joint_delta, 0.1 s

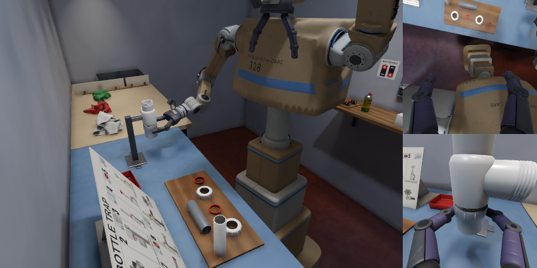R joints -5 44 -43 112 40 -18 120, 457 -312 127, 98 6 -17, 6 -100 -1, 50, tips 0 -33 145, 0 34 146. L joints 156 13 -99 101 -84 64 -94, 253 124 472, 0 0 -100, 0 -100 0, 126, tips 0 75 146, 0 -74 147. Torso joints 603. Base. Camera 863 590 592, -53 -71 -46, -79 61 -3

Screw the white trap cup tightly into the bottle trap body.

R511590498479411571607485t500524492i500463487 L499502500502500499501500 B500500500
